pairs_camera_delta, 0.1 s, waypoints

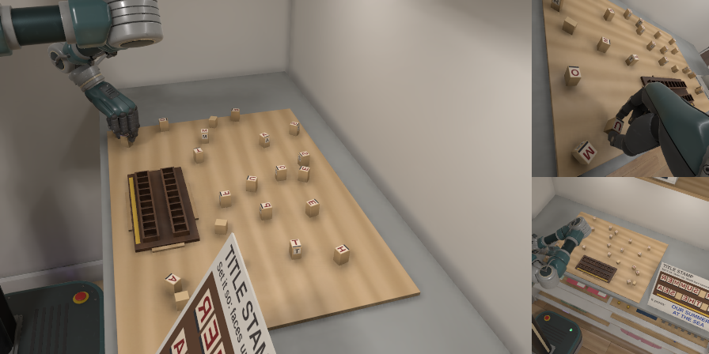R -341 -102 1180, -1 82 58, 91 25 -33, 10, tips 15 28 124, 15 63 126, 7 43 74, -10 40 66, -21 39 60. Base. Camera 643, 1 -82 -58

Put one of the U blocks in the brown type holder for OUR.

position x=+0 y=+1 z=+0 rotation rx=-0.3 ry=-0.3 rz=+0.3 grip=-2 thumb thumb_x=+0 thumb_y=+1 thumb_z=+0 index index_x=+0 index_y=+0 index_z=-1 middle middle_x=+0 middle_y=+0 middle_z=+0 ring ring_x=+0 ring_y=+0 ring_z=+0 little little_x=+0 little_y=+0 little_z=-1 | base forward=+0 left=-1 turn_left=+0.0
